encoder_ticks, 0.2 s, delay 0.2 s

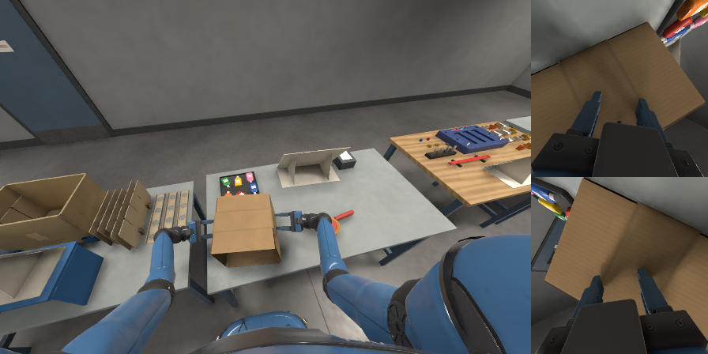R joints 18 13 60 70 -81 34, 544 -148 122, 33 87 -37, -79 4 -61, 56. L joints 20 22 46 68 -86 27, 560 170 121, 24 -90 -37, 79 -4 61, 56. Torso joints 776. Base. Head -9 47. Camera 110 -12 941, 67 -11 -73, -16 -99 0
2251,2193,2733,2842,1129,2432,56,2274,2302,2567,2825,1069,2350,56,776,0,0,2048,1944,2584

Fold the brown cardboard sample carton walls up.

2259,2171,2763,2841,1129,2442,50,2251,2295,2576,2827,1076,2356,50,776,0,0,2048,1944,2584
